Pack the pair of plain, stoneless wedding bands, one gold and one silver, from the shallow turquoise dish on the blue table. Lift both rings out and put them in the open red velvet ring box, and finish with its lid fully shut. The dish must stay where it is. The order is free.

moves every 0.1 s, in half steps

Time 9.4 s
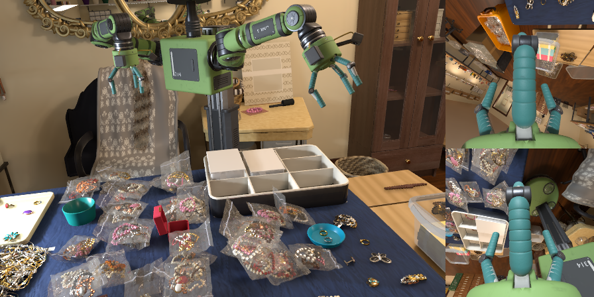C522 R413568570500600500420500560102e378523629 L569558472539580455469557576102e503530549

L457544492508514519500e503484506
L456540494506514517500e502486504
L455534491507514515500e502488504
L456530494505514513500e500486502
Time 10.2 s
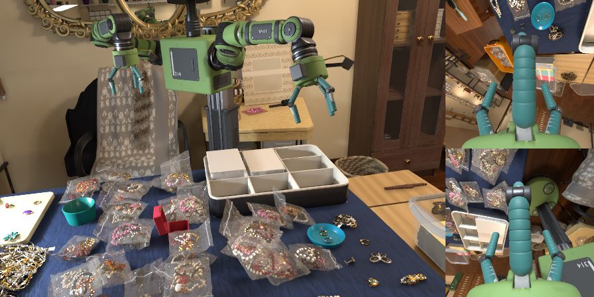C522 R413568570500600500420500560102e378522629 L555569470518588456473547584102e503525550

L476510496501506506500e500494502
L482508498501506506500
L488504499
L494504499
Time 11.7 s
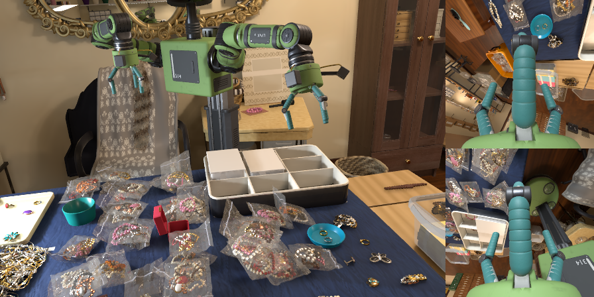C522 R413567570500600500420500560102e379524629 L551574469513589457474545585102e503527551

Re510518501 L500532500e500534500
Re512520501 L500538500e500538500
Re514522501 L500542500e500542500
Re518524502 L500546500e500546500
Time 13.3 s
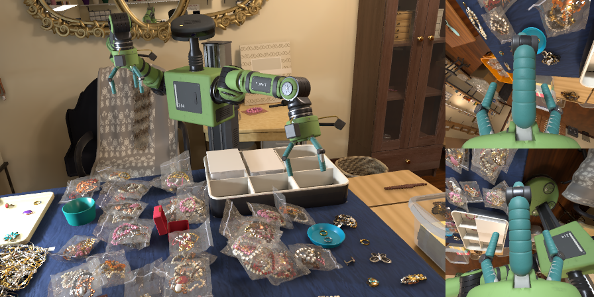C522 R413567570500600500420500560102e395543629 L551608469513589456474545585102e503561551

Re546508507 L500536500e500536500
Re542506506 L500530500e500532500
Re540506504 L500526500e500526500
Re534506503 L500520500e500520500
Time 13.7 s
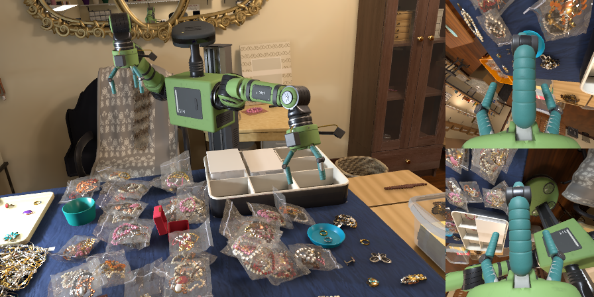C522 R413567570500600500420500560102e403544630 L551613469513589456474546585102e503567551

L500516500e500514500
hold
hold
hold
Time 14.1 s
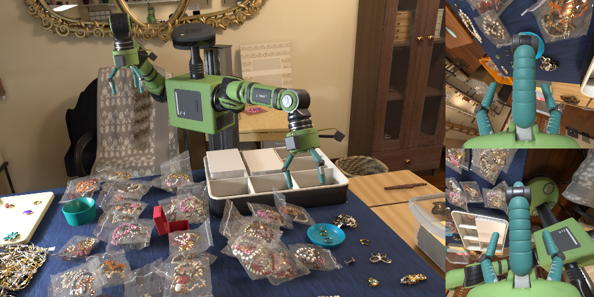C522 R413567570500600500420500560102e406545630 L551615469513589456474545585102e503568551

L504514498
L509532495502498500492
L517560490504496500500
L526582484504496500460
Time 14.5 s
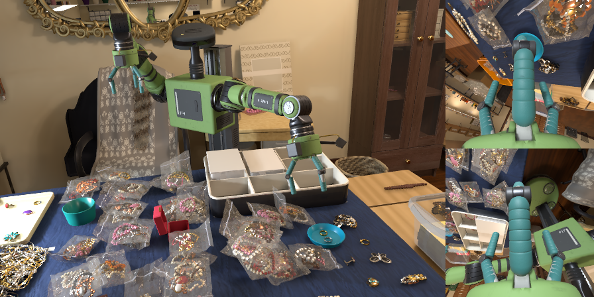C522 R413567570500600500420500560102e406545630 L553621468514590458473544586091e504571550

L530596483504496502464
L530596483504496502460
L523584486502496502471
L519572490
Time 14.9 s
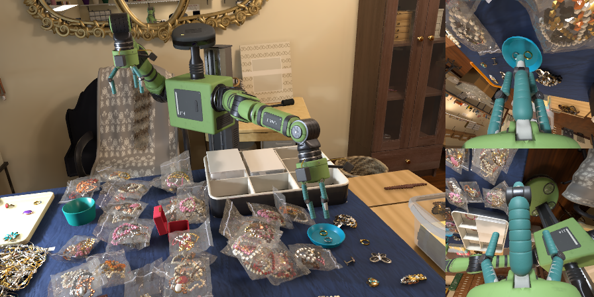C522 R413567570500600500420500560102e406545630 L558637465514591460470542586033e512582547

L513552493
L508536497
L504518498
hold
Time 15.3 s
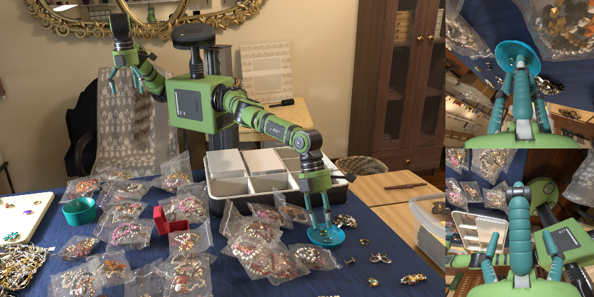C522 R413567570500600500420500560102e406545630 L559644465514591460470542586033e515587547

hold
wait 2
L503508488
L504514482
L506520484
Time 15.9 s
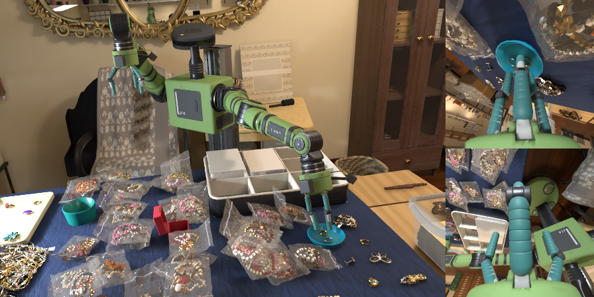C522 R413568570500600500420500560102e406545630 L559644463514591460470542586033e518589547

L503518492
L500514498
L498512500
L498510500
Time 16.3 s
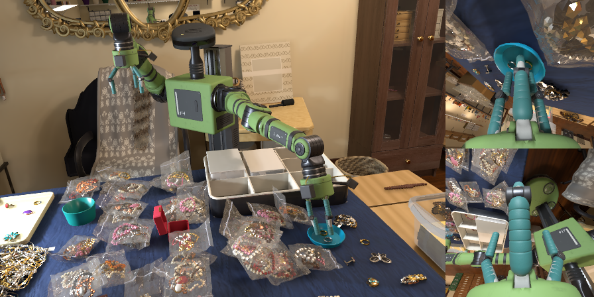C522 R413567570500600500420500560102e406545630 L560647462514591460470542586033e521592548

L500508498
L500508498
hold
hold
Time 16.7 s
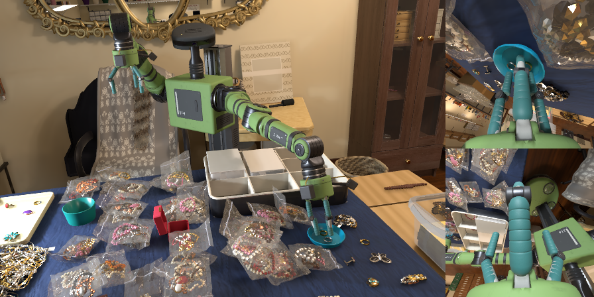C522 R413567570500600500420500560102e406545630 L560648462514591460470542586033e521593548

L500506498500500500490
hold
hold
hold
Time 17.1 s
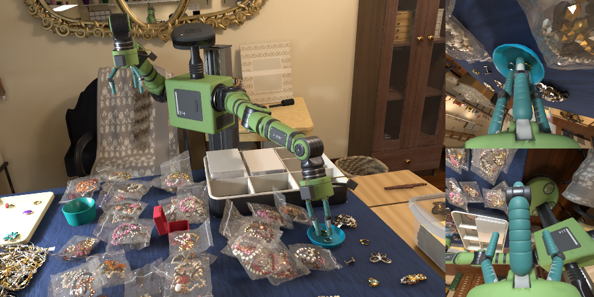C522 R413567570500600500420500560102e406545630 L560648462514591460470542586025e521592548

hold
L500500500
L500490500
L498472504
L497452510
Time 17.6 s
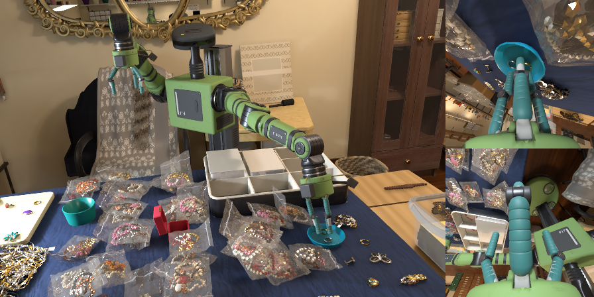C522 R413568570500600500420500560102e406545630 L560645462514591460470542586025e520591548

L495446514
L497452514
L497470508
hold
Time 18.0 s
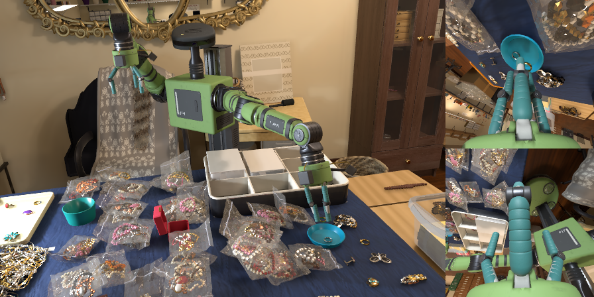C522 R413568570500600500420500560102e406545630 L559638464514590460470543585025e515585547

hold
hold
L494488501502502500500
L486474503502506500500
L470444503502510498500
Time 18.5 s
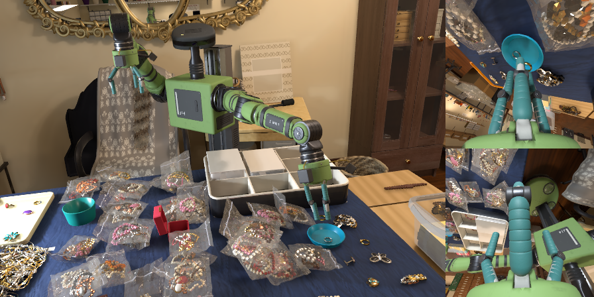C522 R413568570500600500420500560102e406545630 L558636465513591460471542586025e515583547

L455424504502514498500
L437410504504518498500
L425414507504524498500
L407436509506530497500
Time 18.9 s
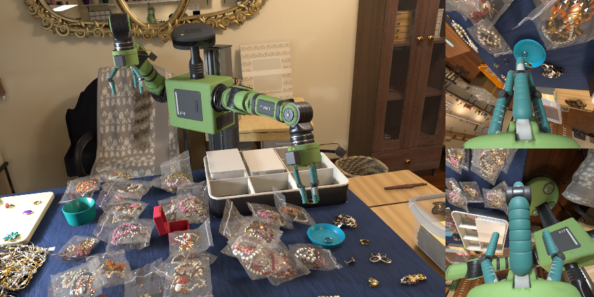C522 R413567570500600500420500560102e406545630 L549622465510591461481541589025e509575549

L390460511506534497500
L376482512508538497500
L368494511510540497500
L366498513510542497500
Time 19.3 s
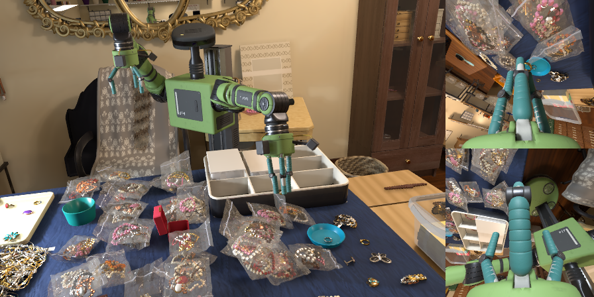C522 R413568570500600500420500560102e406545630 L528617468503593463502537593025e495569551

L366500513510544497500
L366500513510544497500
L366500513508542497500
L364500512508542497500
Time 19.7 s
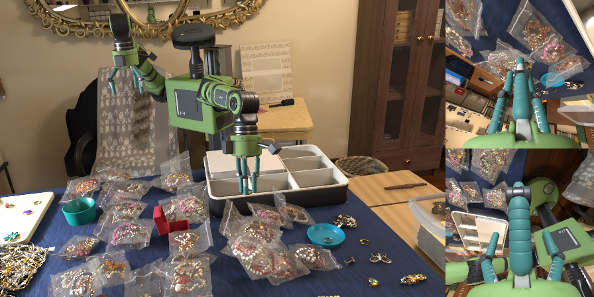C522 R413568570500600500420500560102e406545630 L505616470497595468527531591025e484568554

L366500511508542497500
L366504511510542497500
L370510511510540499500
L378518510508538499500
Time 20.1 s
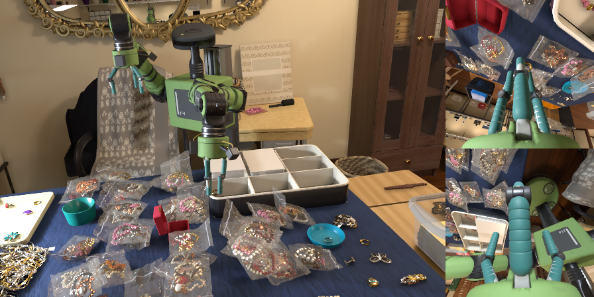C522 R413568570500600500420500560102e406545630 L481617472492597475550526583025e477570555

L393526509506534499500
L419528508506526499500
L445524505504518500500
L474514501
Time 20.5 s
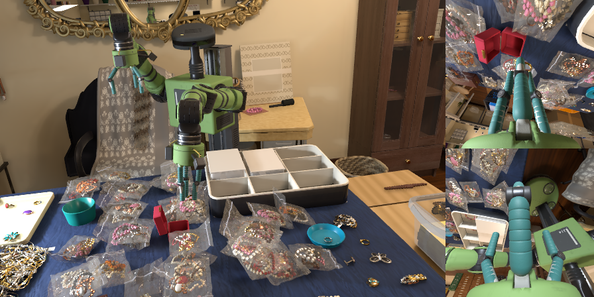C522 R413568570500600500420500560102e406545630 L465621474489597481564522574025e476575554

L490506501
R500500500
hold
hold
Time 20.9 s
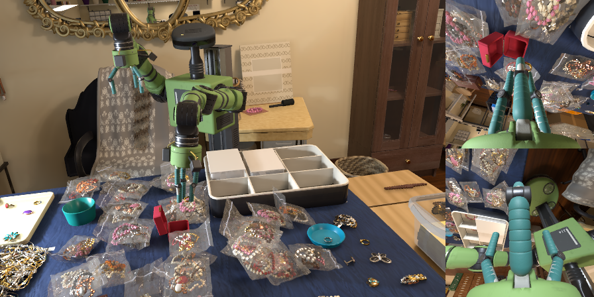C522 R413568570500600500420500560102e406545630 L464622474488597481565522573025e476575554

hold
L494502497498498502500
L488504495498494504500
L479516492495490506500
L475530487495490508500
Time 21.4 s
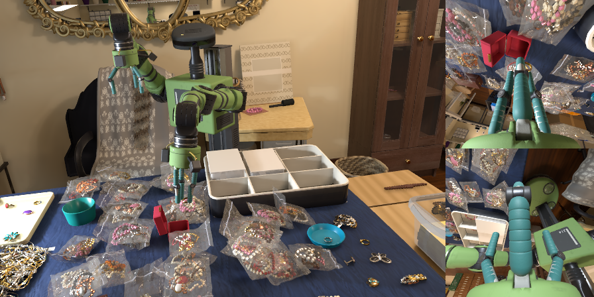C522 R413568570500600500420500560102e406545630 L463623474487597480563524574025e475576555

L473548487495492506500
L479558486
L483560488
L489554491
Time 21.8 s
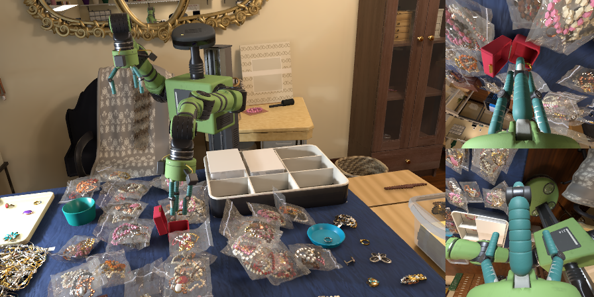C522 R413568570500600500420500560102e406545630 L458632471485596477559527576025e474581554

L493540493
L496526496
L498512498
hold
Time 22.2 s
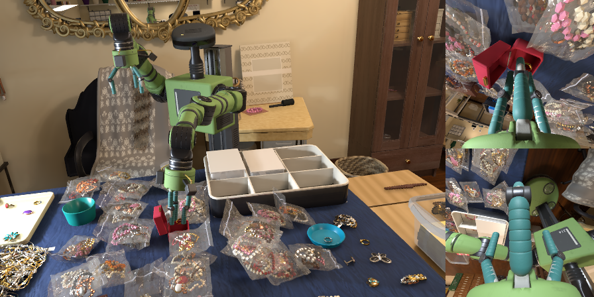C522 R413568570500600500420500560102e406545630 L457638470485596477559527576025e475584553

hold
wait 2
L500502500
L502506498
L502510498
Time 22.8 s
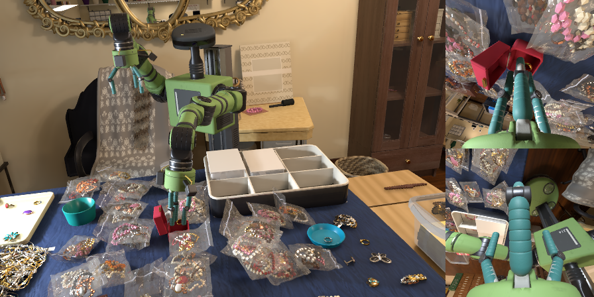C522 R413568570500600500420500560102e406545630 L458638470485596477559527576025e474585553

L502514498
L500514500
L500514500
L498514498
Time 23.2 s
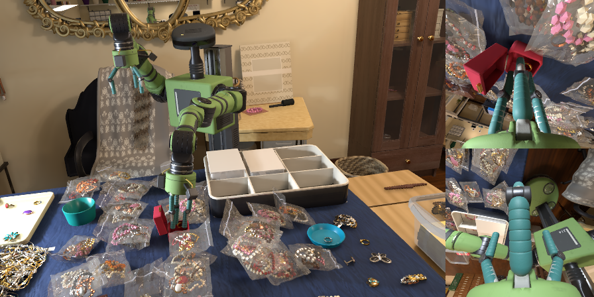C522 R413568570500600500420500560102e406545630 L458641470485596477559527576025e474586553

L498514498
L498514498
L500514498
L500512498
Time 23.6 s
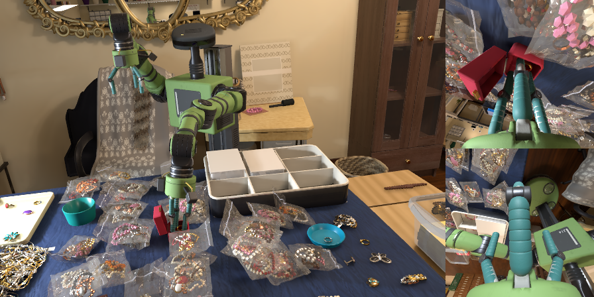C522 R413568570500600500420500560102e406545630 L458643470485596477559527576025e475587553

hold
hold
L500500500
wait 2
L500500500500500500503
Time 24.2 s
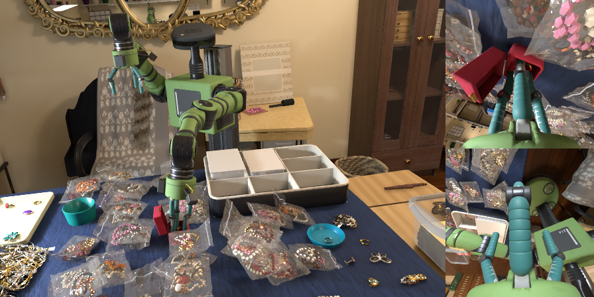C522 R413568570500600500420500560102e406545630 L458644470485596477559527576025e475588552

hold
hold
L500500500
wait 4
L500494500500500500492
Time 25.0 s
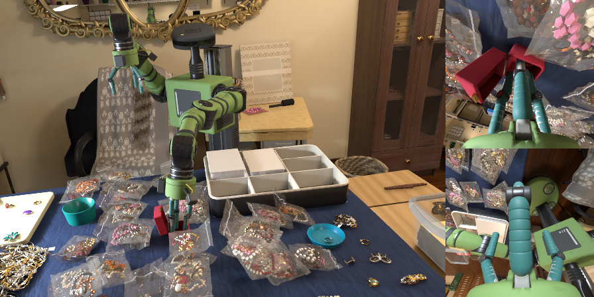C522 R413568570500600500420500560102e406545630 L457644470485596477559527576028e475588552

L500486502
L502478502
L502474504
L506460505
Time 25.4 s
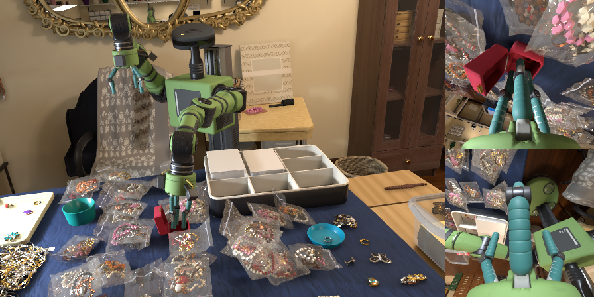C522 R413568570500600500420500560102e406545630 L458640470485596477559527576020e475586553

L509442507
L519420510500498500500
L533410515498496500500
L557410512496488502500
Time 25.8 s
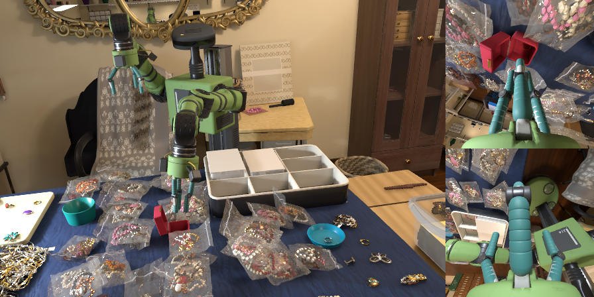C522 R413568570500600500420500560102e406545630 L462627472485596476558528577020e473579555

L580422506494482501513e500438516
L603442496492472501500e511448511
L617464492492468501500
L628482489490464503500
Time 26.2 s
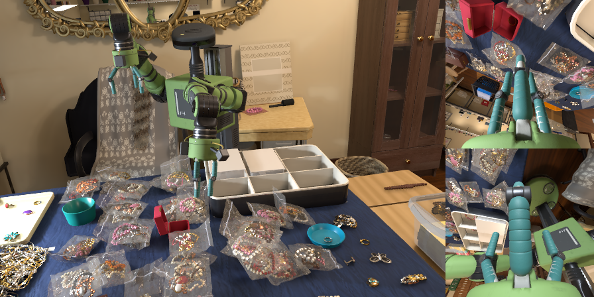C522 R413568570500600500420500560102e406545630 L479617471489594469544533584033e474569558

L632494489488462503500
L634500489488462503500
L634500489488462501500
L636500488488462501500
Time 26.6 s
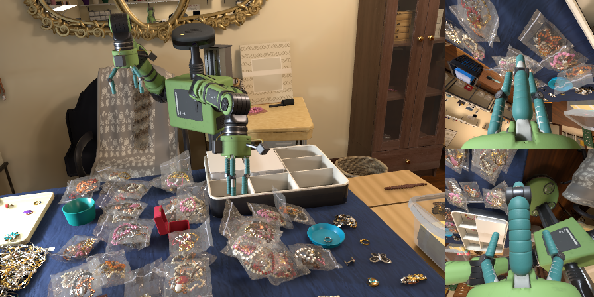C522 R413568570500600500420500560102e406545630 L503617469495592460524540589033e478567557

L634500487488460503500
L634500489488460503500
L634500489488462503500
L634502489488462501500
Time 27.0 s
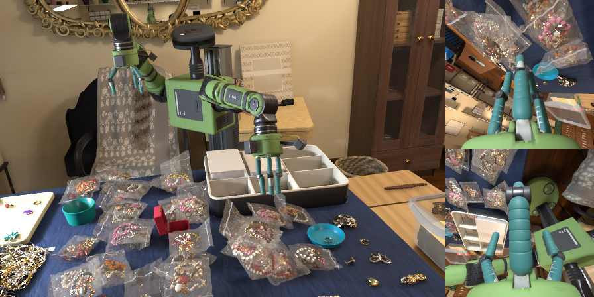C522 R413568570500600500420500560102e406545630 L526616467503589454502546589033e487567554

L632504487488462501500
L626516489488464503500
L620530488490466503500
L602556488490470503500
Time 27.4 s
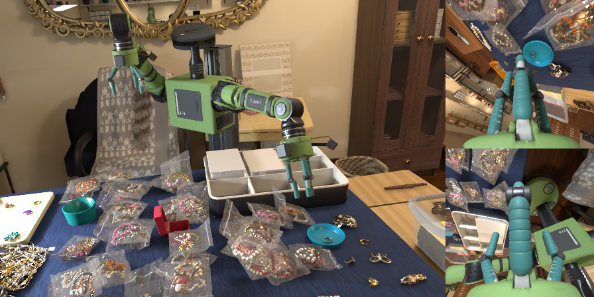C522 R413568570500600500420500560102e406545630 L548620464512586450482552584033e499571550

L584576484492476501500
L558588482494484499500
L538588478
L521578476498496500500
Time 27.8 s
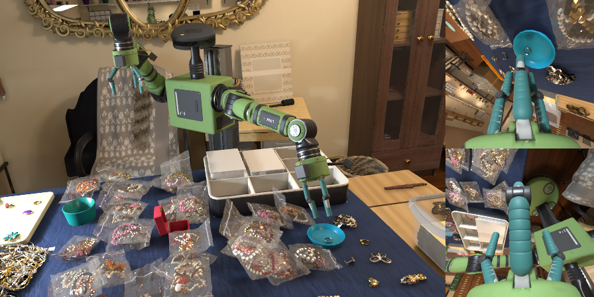C522 R413568570500600500420500560102e406545630 L558635461517584449474554580033e507581547

L512566477
L506546482
L501530488
L501514494
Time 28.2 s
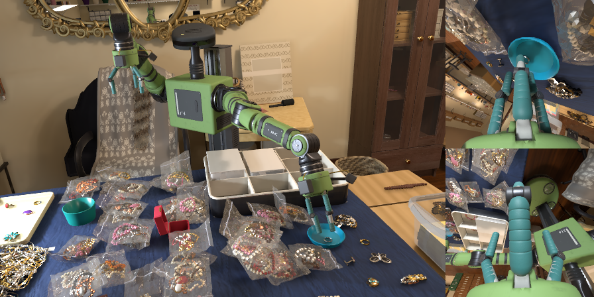C522 R413568570500600500420500560102e406545630 L559643458517584449473554580033e513588547

hold
hold
hold
hold
L501504492
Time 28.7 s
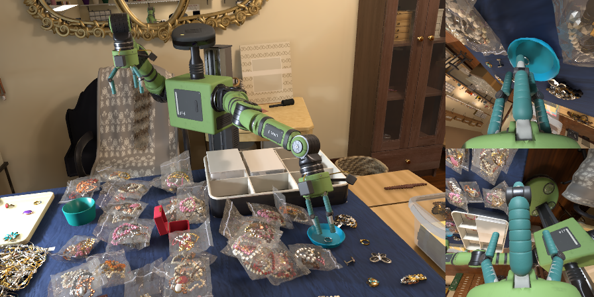C522 R413568570500600500420500560102e406545630 L560643458517584448473554580033e513589547

L503506486
L506510481
L506512482
L503514488
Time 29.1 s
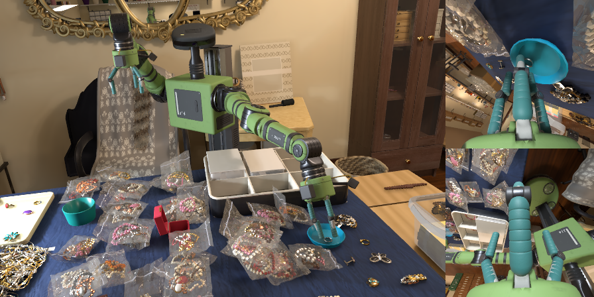C522 R413568570500600500420500560102e406545630 L560645455517584449473554580033e520593547

L501514494
L500512498
L500512498
L500510500
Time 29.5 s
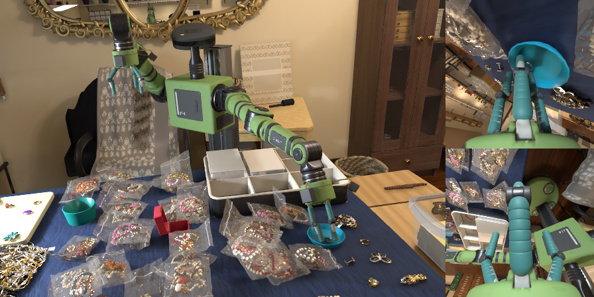C522 R413568570500600500420500560102e406545630 L560647454517584448473554580033e523595548

L500508500
hold
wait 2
L500504500500500500489
hold
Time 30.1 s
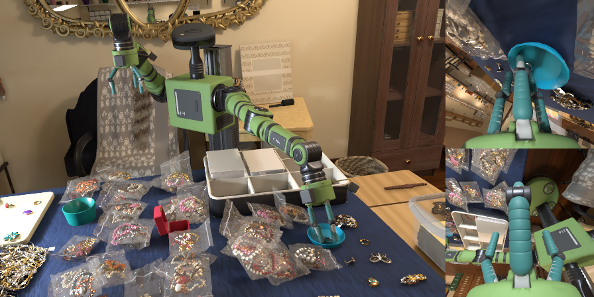C522 R413568570500600500420500560102e406545630 L560647454517584448474555579033e523595548

hold
hold
L500498500
L500492500
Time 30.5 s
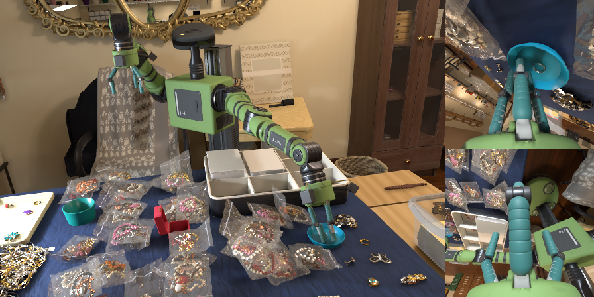C522 R413568570500600500420500560102e406545630 L560648455517584448474555579022e522595548

L498478504
L495460510
L494448516
L494448518
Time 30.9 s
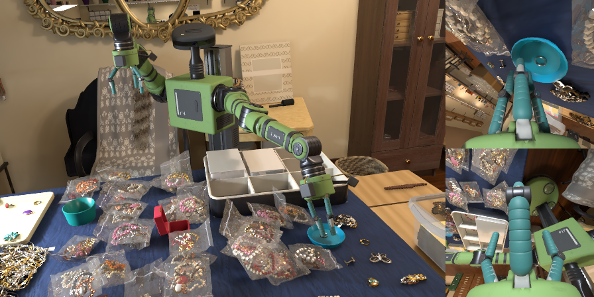C522 R413568570500600500420500560102e406545630 L560642456517584448474555579022e517590547

L494462516
L497480510
hold
hold
